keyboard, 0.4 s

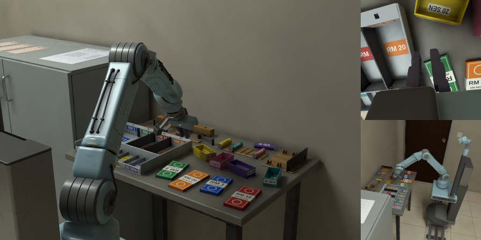R 4 620 1658, 26 91 32, 78 0 -63, 14. Base. Camera 724, 0 32 95, 100 1 0

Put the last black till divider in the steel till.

> d89 s30 q1
